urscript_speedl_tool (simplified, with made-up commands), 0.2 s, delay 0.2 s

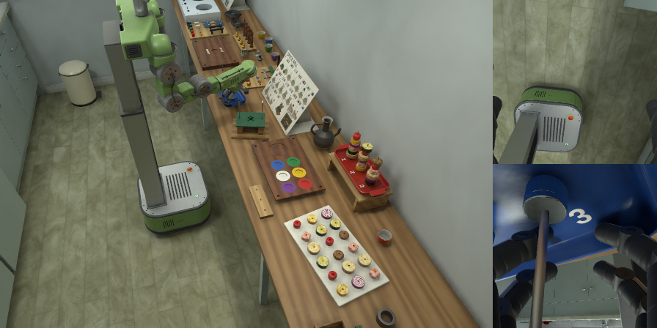R -129 1257 1807, -57 81 13, -22 0 -98, 32, tips 19 -24 147, 18 24 147, -18 24 147, -18 -24 147. L -630 1208 2401, 0 100 0, 92 0 38, 126, tips 18 74 147, 18 -74 147, -18 -74 147, -18 74 147. Base. Camera 2141, 0 71 70, 100 0 0

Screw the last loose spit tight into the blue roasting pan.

right: speedl(in_tool([0.003, -0.025, -0.007, -0.05, 0.03, -0.02]), a=5)
right: rq_move(189)
right: set_thumb([0.000, 0.000, 0.000])
right: set_index([0.000, 0.000, 0.000])
right: set_middle([0.000, 0.000, 0.000])
right: set_ring([0.000, 0.000, 0.000])
left: speedl(in_tool([0.000, 0.000, 0.000, 0.00, 0.00, 0.00]), a=5)
left: rq_move(0)
left: set_thumb([0.000, 0.000, 0.000])
left: set_index([0.000, 0.000, 0.000])
left: set_middle([0.000, 0.000, 0.000])
left: set_ring([0.000, 0.000, 0.000])
set_base([0.000, 0.000, 0.00])
